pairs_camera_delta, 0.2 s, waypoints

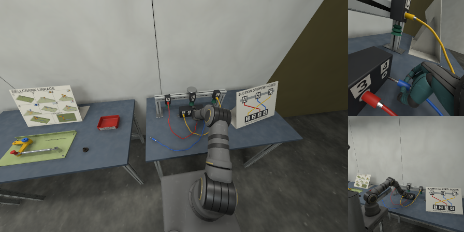R 241 14 986, -8 23 97, 99 -10 11, 5, tips 14 25 91, 16 46 91, 6 38 52. Base. Head -9 49. Camera 783, 0 -66 -75

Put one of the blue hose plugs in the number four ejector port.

position x=+0 y=-2 z=+3 grip=-5 thumb thumb_x=+0 thumb_y=+2 thumb_z=-1 index index_x=+1 index_y=-6 index_z=-4 middle middle_x=+0 middle_y=+0 middle_z=+0 | base forward=+0 left=+0 turn_left=+0.0
